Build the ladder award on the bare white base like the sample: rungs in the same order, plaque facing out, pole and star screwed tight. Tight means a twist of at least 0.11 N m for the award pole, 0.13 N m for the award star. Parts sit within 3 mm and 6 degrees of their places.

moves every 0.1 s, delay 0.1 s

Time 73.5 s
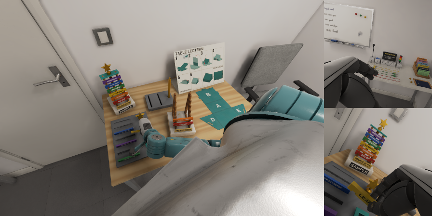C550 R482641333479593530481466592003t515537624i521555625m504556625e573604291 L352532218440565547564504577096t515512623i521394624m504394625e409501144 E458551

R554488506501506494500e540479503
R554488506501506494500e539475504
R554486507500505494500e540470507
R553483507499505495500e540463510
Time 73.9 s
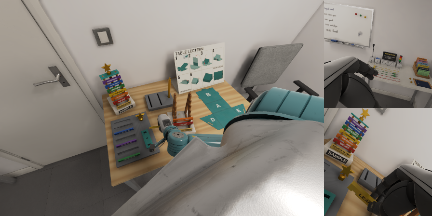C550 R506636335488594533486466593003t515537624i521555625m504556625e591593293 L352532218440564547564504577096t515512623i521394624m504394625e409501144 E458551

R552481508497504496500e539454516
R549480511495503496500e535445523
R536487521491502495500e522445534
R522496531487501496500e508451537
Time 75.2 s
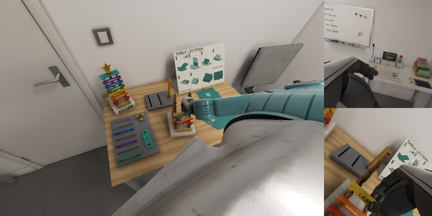C550 R531629350499599511490489599003t515537624i521555625m504556625e604562312 L352532218440565547564504577096t515512623i521394624m504394625e409501144 E458551

R500500499
hold
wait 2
R499503503497499499500
R499505506494499499500
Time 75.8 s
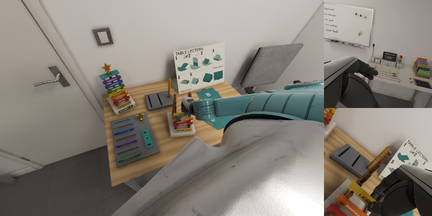C550 R531629350500600510489490599003t515537624i521555625m504556625e604562313 L352532218440565547564504577096t515512623i521394624m504394625e409501144 E458551

R499505507493500499500
R499504505494500499500
R499504503496500500500
R500505501
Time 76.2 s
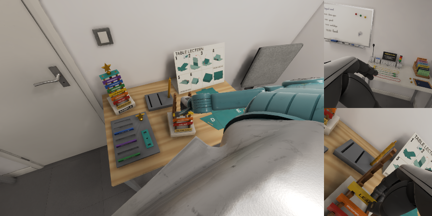C550 R531631352501600501489499599003t515537624i521555625m504556625e603562315 L352532218440565547564504577096t515512623i521394624m504394625e409501144 E458551

R500505500500500500500
R500505500
R500505500
R500504499
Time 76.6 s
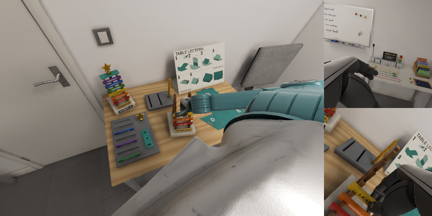C550 R531634352501600501489499599003t515537624i521555625m504556625e602564314 L352532218440565547564504577096t515512623i521394624m504394625e409501144 E458551

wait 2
R500501500t500508497i500495498m500497499
Rt500503499i500498499m500499499
Rt500499500i500501500m500501500
Rt500499500i500501500m500501500
Rt500498500i500502500m500502500
Rt500497500i500502500m500503500
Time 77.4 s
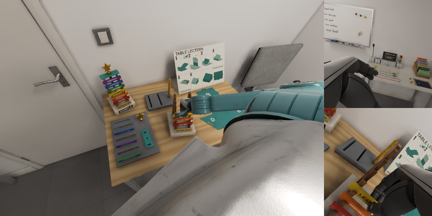C550 R531634352501600501489499599007t515535624i521557625m504557625e602564314 L352532218440565547564504577096t515512623i521394624m504394625e409501144 E458551

Rt500494500i500506500m500506500
Ri500506500m500506500
hold
hold
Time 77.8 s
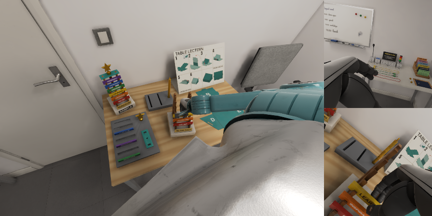C550 R531634352501600501489499599018t515530624i521563625m504563625e602564314 L352532218440565547564504577096t515512623i521394624m504394625e409501144 E458551

hold
hold
R500493500
R500486498501500500500
R501485490505500501500
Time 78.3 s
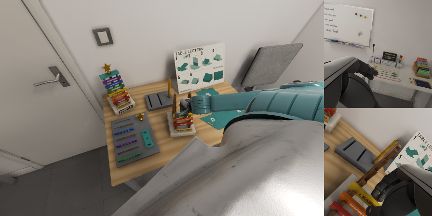C550 R531632352501600501489499599020t515530624i521564625m504564625e603562314 L352532218440565547564504577096t515512623i521394624m504394625e409501144 E458551

R502487481509500501500e507497492
R502490473514500502500e508509482
R498496468517500503500e506526471
R485507467515499504500
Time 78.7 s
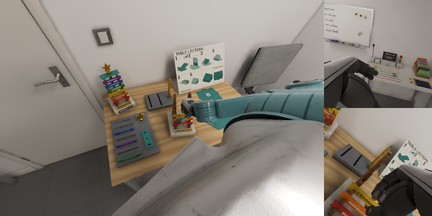C550 R531627344498599517489483598020t515530624i521564625m504564625e606566307 L352532218440565547564504577096t515512623i521394624m504394625e409501144 E458551

R470516470511497504500
R460523474507495504500
R456526477504495504500
R454524478502495504500e467540479
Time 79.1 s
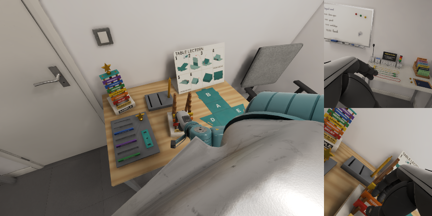C550 R518634332492595531486468594020t515529624i521564625m504564625e596589292 L352532218440565547564504577096t515512623i521394624m504394625e409501144 E458551

R453519478500495504500
R453515477499495505500
R453513476498495505500
R452513475497495504500e464521487
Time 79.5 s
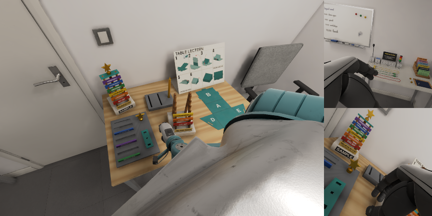C550 R497642322484594531481466592020t515529624i521564625m504564625e581602284 L352532218440565547564504577096t515512623i521394624m504394625e409501144 E458551

R452513476496495502500e461519490
R452514477495495498500e457518490
R453515478493495495500e453516491
R455516479492495492500e451512493
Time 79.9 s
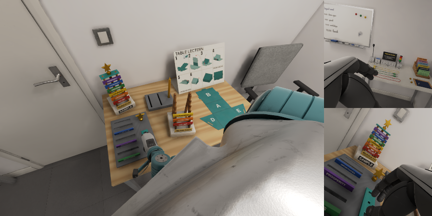C550 R476648312482595524475472593020t515529624i521564625m504564625e562610279 L352532218440565547564504577096t515512623i521394624m504394625e409501144 E458551

R460515482491496490500e452507494
R470512487492497491500
R480508491494498493500
R490504496497499496500
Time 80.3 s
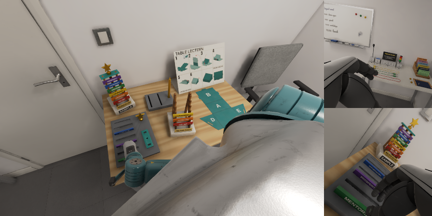C550 R461654305494599512467487594020t515529624i521564625m504564625e545612277 L352532218440565547564504577096t515512623i521394624m504394625e410501144 E458551

R497501499
hold
hold
hold
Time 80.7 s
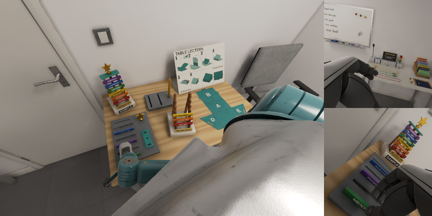C550 R460655304496599511467489594020t515529624i521564625m504564625e544612277 L352532218440565547564504577096t515512623i521394624m504394625e409501144 E458551

R500506501497500499500t500502500i500498500m500498500
R499512502494500498500t500504500m500499500
R499513502493500498500t500502500m500498500
R499511502493500498500t500503500i500498500
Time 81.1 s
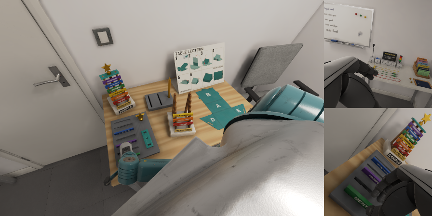C550 R460658305498600505466495594016t515532624i521562625m504563625e543612278 L352532218440565547564504577096t515512623i521394624m504394625e409501144 E458551

R500507501t500499500i500500501
Ri500501500
Ri500501500
Rt500503500i500496500m500498500
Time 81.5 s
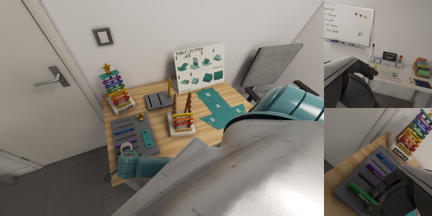C550 R460661305500600500466500594015t515532624i521562626m504562625e542612278 L352532218440565547564504577096t515512623i521394624m504394625e409501144 E458551

Rt500505500i500495500m500495500
Ri500494500
Rt500504500i500494500m500495500
Rt500504500i500494500m500495500
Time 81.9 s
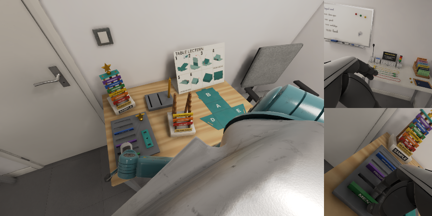C550 R460661305499600500466500594007t515536624i521557626m504558625e542612278 L352532218440565547564504577096t515512623i521394624m504394625e409501144 E458551

Rt500499500i500499499m500495500
Rt500504499i500496499m500500499
Rt501509497i499495498m500500499
Rt501513496i499492498m500499499
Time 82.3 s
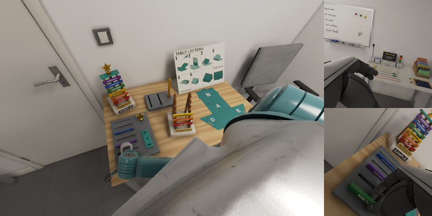C550 R460661305499600500466500594005t515535625i521555626m504556625e542612278 L352532218440565547564504577096t515512623i521394624m504394625e409501144 E458551

Ri499492497m500497499
Rm500496498
Ri500491496
hold
